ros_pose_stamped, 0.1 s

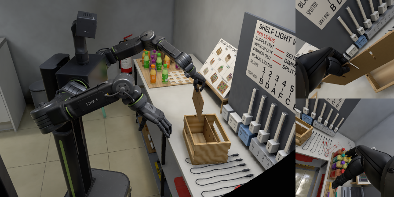R 500 -444 1251, 0 0 -100, 100 -1 0, 81, tips 13 -10 103, 18 89 104, 3 90 105, -11 90 102, -24 88 86. L 657 120 1107, 0 0 -100, -96 -29 0, 0, tips 12 -33 104, 20 -44 105, 5 -46 105, -9 -36 47, -18 -35 43. Base. Camera 608 -1127 1806, -16 84 -52, 98 18 -1
right_pose: {position: {x: 0.4996, y: -0.4444, z: 1.2509}, orientation: {x: -0.710, y: -0.704, z: -0.001, w: 0.002}}
right_gripper: {position: 0.0806}
right_thumb: {thumb_x: 0.0126, thumb_y: -0.0104, thumb_z: 0.1033}
right_index: {index_x: 0.0177, index_y: 0.0890, index_z: 0.1043}
right_middle: {middle_x: 0.0033, middle_y: 0.0896, middle_z: 0.1053}
right_ring: {ring_x: -0.0105, ring_y: 0.0899, ring_z: 0.1022}
right_little: {little_x: -0.0236, little_y: 0.0879, little_z: 0.0858}
left_pose: {position: {x: 0.6565, y: 0.1201, z: 1.1068}, orientation: {x: 0.804, y: -0.595, z: 0.000, w: 0.001}}
left_gripper: {position: 0.0000}
left_thumb: {thumb_x: 0.0120, thumb_y: -0.0330, thumb_z: 0.1041}
left_index: {index_x: 0.0203, index_y: -0.0444, index_z: 0.1054}
left_middle: {middle_x: 0.0052, middle_y: -0.0463, middle_z: 0.1052}
left_ring: {ring_x: -0.0089, ring_y: -0.0357, ring_z: 0.0473}
left_little: {little_x: -0.0184, little_y: -0.0347, little_z: 0.0433}
base: {forward: 0.0000, left: 0.0000, turn_left: 0.000}

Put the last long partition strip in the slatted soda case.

right_pose: {position: {x: 0.4994, y: -0.4438, z: 1.2513}, orientation: {x: -0.710, y: -0.704, z: 0.000, w: 0.001}}
left_pose: {position: {x: 0.6563, y: 0.1207, z: 1.1069}, orientation: {x: 0.804, y: -0.595, z: 0.000, w: 0.001}}
left_thumb: {thumb_x: 0.0136, thumb_y: -0.0429, thumb_z: 0.1004}
left_index: {index_x: 0.0186, index_y: -0.0397, index_z: 0.1032}
left_middle: {middle_x: 0.0049, middle_y: -0.0423, middle_z: 0.1027}
left_ring: {ring_x: -0.0091, ring_y: -0.0359, ring_z: 0.0471}
left_little: {little_x: -0.0181, little_y: -0.0347, little_z: 0.0433}
base: {forward: -0.0006, left: -0.0334, turn_left: -0.016}
